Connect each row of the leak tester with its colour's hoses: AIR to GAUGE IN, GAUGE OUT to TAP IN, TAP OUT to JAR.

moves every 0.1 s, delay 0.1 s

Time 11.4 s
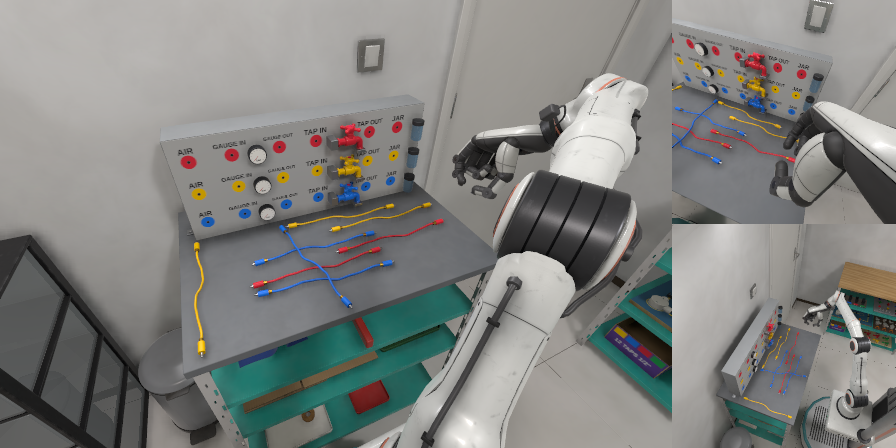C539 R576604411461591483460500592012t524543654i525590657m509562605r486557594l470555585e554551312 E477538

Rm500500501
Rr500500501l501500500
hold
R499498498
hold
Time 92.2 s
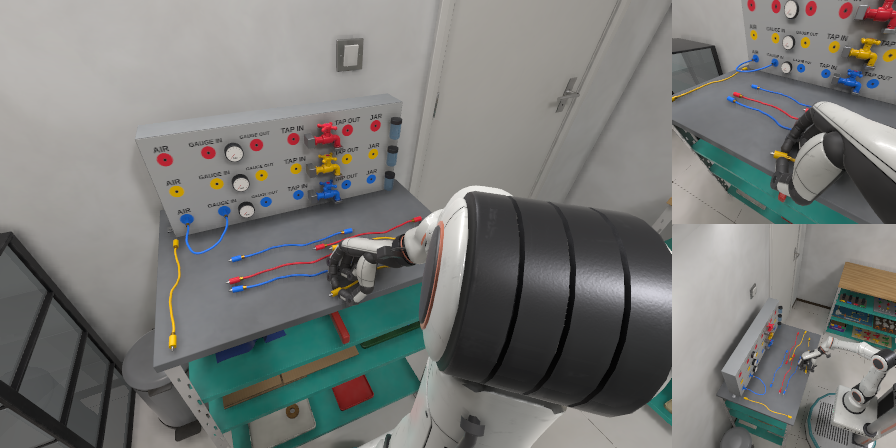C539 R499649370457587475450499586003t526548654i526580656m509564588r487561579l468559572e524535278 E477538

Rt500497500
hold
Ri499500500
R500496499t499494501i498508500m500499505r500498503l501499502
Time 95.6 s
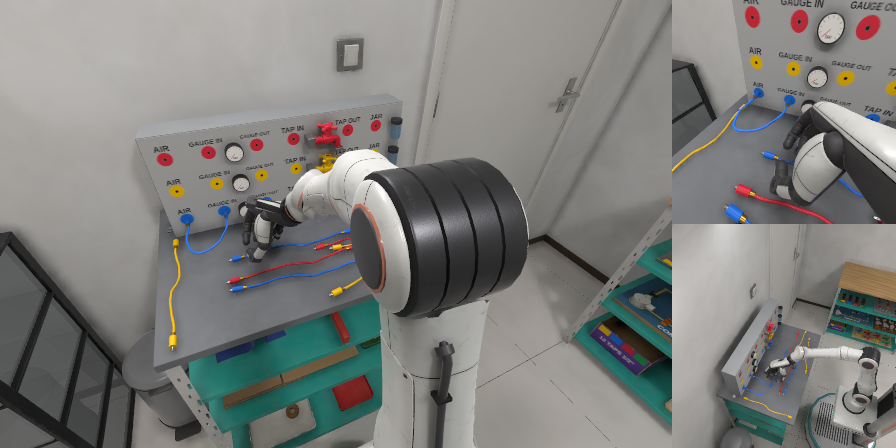C539 R441641397454587480460500592011t525543654i525590656m509562606r486557594l470556585e516538294 E477538

hold
R498500499
R488505498
R479510497501501501500
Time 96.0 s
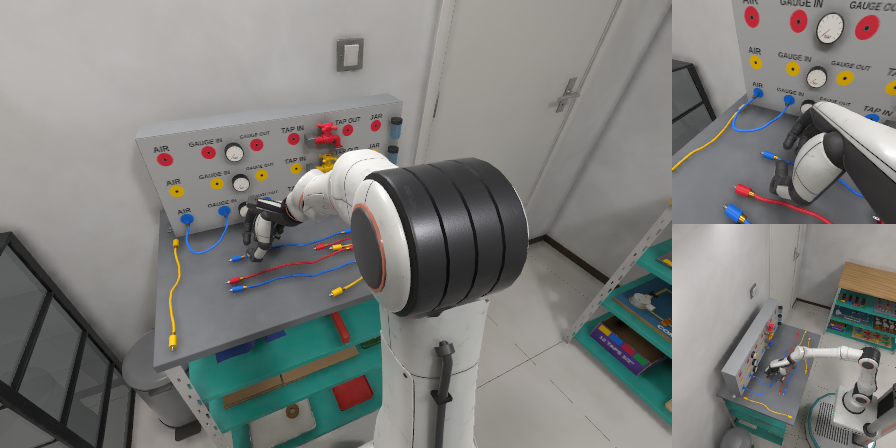C539 R441641397454587480460500592011t525543654i525590656m509562606r486557594l470556585e515538295 E477538

R483512497
R493511498500501500500
R498509499
R500507499
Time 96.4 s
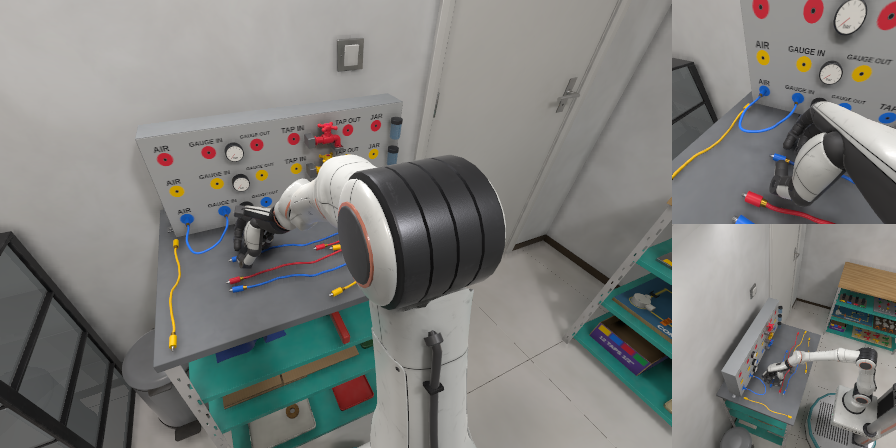C539 R435646396454587481461500592011t525543654i525590656m509562606r486557594l470556585e513539297 E477538

R501504499
hold
hold
hold
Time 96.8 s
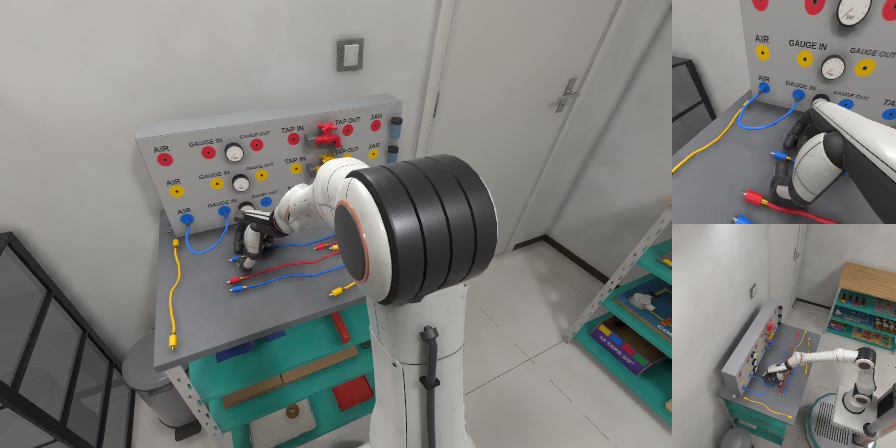C539 R435648396454587481462500592011t525543654i525590656m509562606r486557594l470556585e513539297 E477538

R501500499
R500502499
R500503500
R501503500
R501503499t499504500i500496500
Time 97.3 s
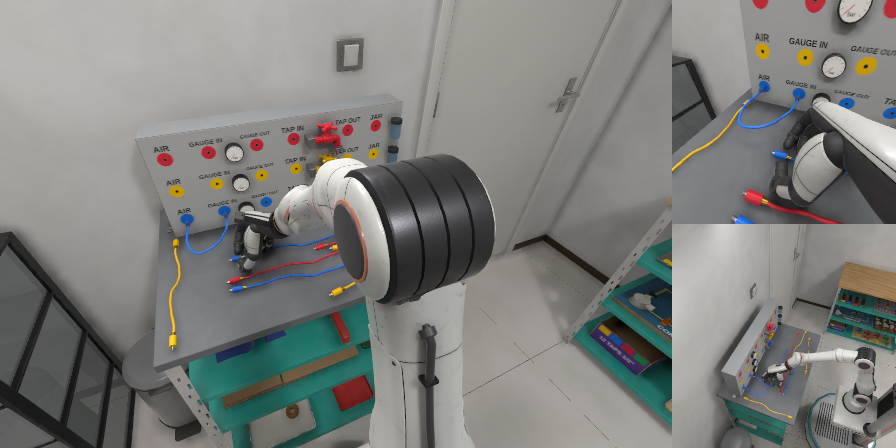C539 R435649396454587481462500592011t525543654i525590656m509562606r486557594l470556585e513540298 E477538

R501503499
Ri500496501
Rt499502501i501496501
Rt499502501i501496501
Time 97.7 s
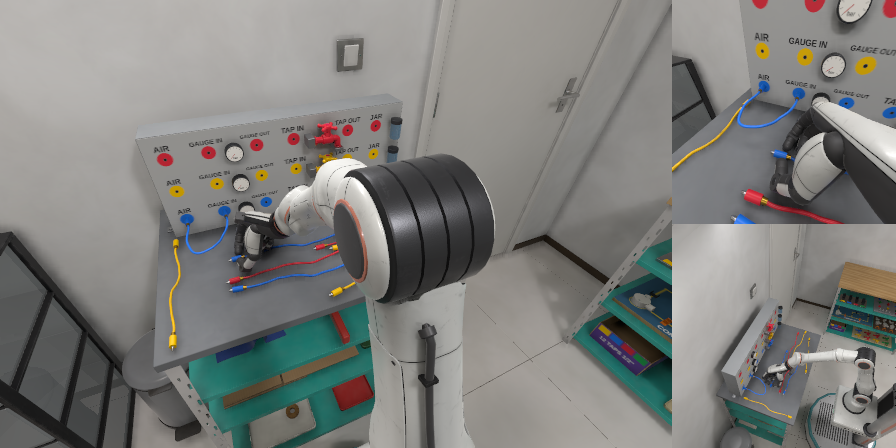C539 R435649396454587481462500592005t526547654i525585656m509562606r486557594l470556585e513540298 E477538

Rt499503501i500496501
Rt499503500i500495500
Rt498504500i500495500
Rt499499500i500499500
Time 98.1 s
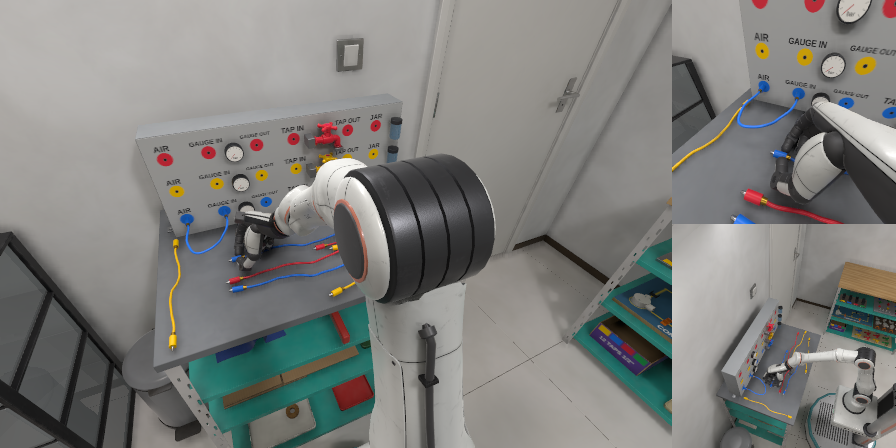C539 R435649396454587481462500592001t526549654i526580657m509562606r486557594l470556585e513540298 E477538

Rt499504498i501496498m500500498r500500498l500500498
Rt500509496i502492495m500499495r500500496l501500496
R500503499t500513495i502489494r500500496
Rm500500495r500500496l501501496
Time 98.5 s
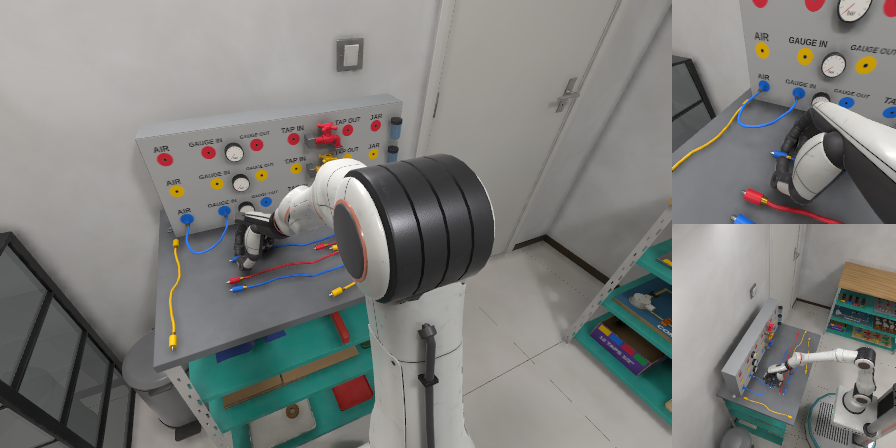C539 R435649396454587481462500592000t526550653i527579655m509561601r486557590l470556582e513540298 E477538

Ri502489495m500500495r500500496l501501496
Rr500500496
Rm500500496r500501496l500501497
Rt500512495i501489494m500500496r500501496l500501497
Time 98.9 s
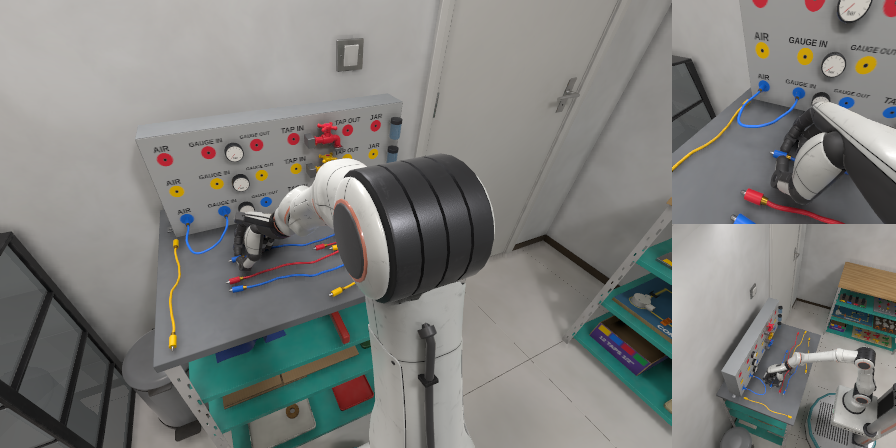C539 R435649396454587481462500592000t526551653i528578656m509561596r486557585l470557577e512540298 E477538

R502498499500501500500
R505490499500504499500m500500496r499501497l500501497
R509482498499508498500
R513477498498512498500t501511495i502490495m500501497r499502498l500501498
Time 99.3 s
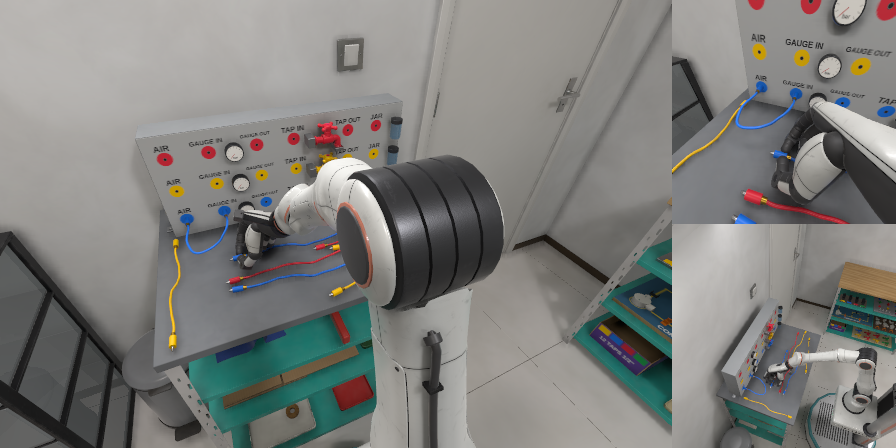C539 R437646396454587483467501595000t525551654i526578656m509562591r486558581l469559574e514538294 E477538

R514474500499514498500t501512495i502489495m500502498r500502498
R513471501501515499500
R511468501502515501500r500502499
R508465501503515503500i502489494
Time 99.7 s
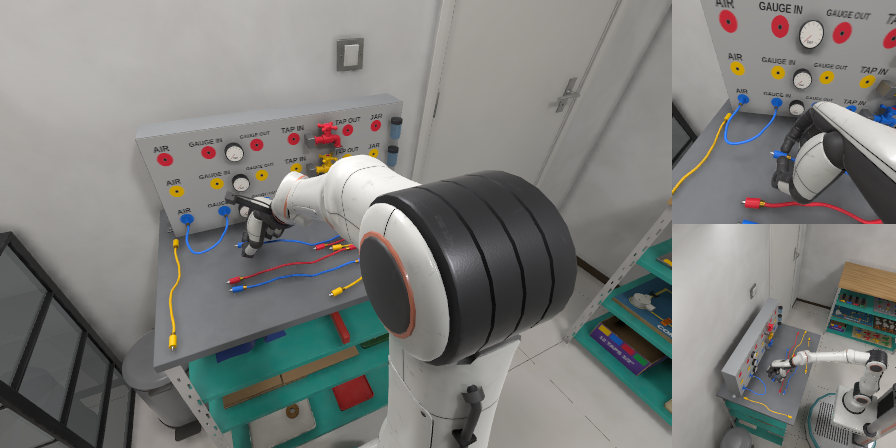C539 R442634397451587494489501599000t525551654i527578656m509564589r486560580l469559573e518536282 E477538

R505462500504514504500
R500459499504512505500
R497456498503511505500
R494452496502510505500
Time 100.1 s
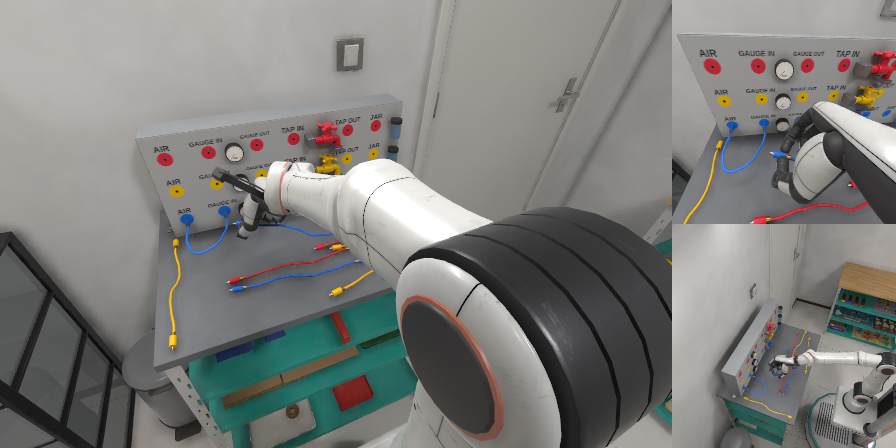C539 R442617398445583508508496600000t525551654i527578656m509564589r486561580l469559573e523535271 E477538

R492452495501509503500
R492455495499509500500
R494457496498510497500
R500457496497513494500t502512494
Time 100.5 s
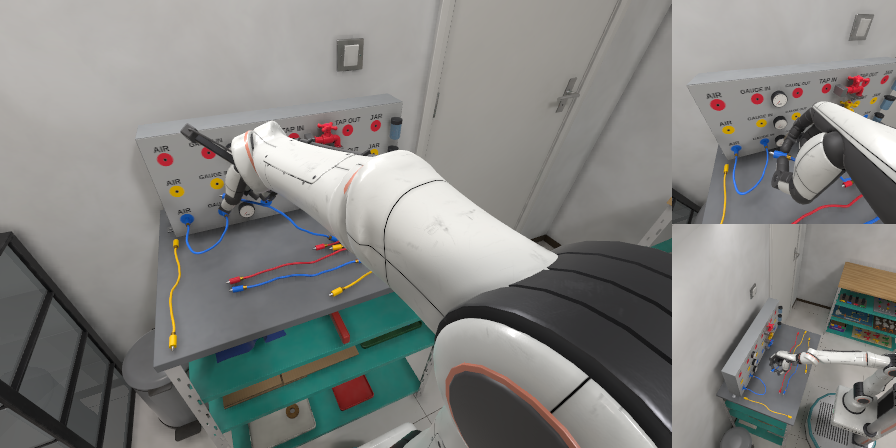C539 R438597396446582516522496597000t525551654i527578656m509564589r486561580l469559573e526535266 E477538

R505455497496517491500
R510457496495520489500
R513462493495521490500
R516469490496522492500
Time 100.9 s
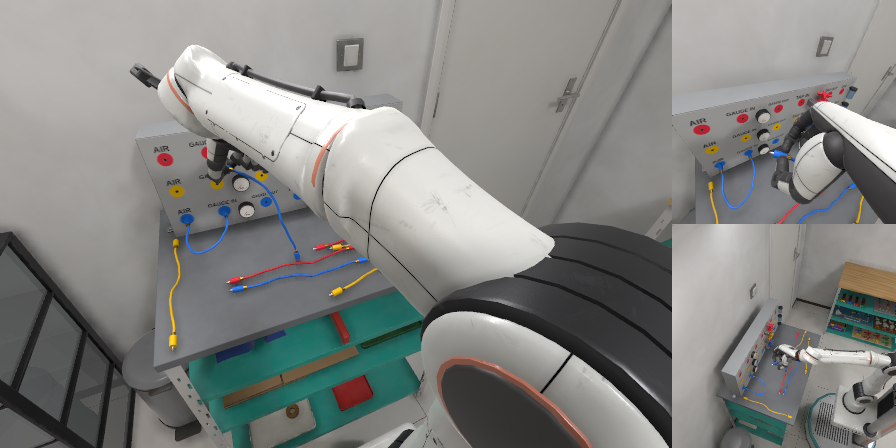C539 R443580394463590524548497587000t526551654i527578656m509564589r486561580l469559573e524535270 E477538

R519476489497524494500
R525488491499526496500
R531500494502526497500
R539510493504525497500
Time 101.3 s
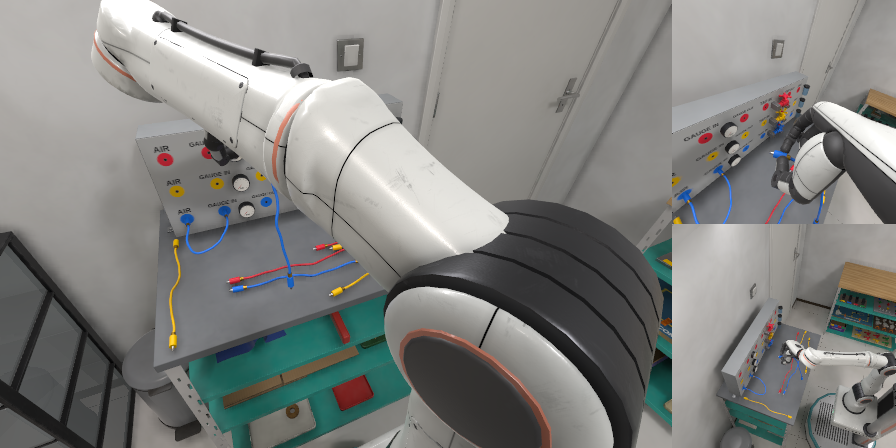C539 R455573392479591535577493564000t526551654i527578656m509564589r486561580l469559573e520535274 E477538

R546515490504525496500
R543515491504525494500
R536515498503524492500
R522521520504519489500
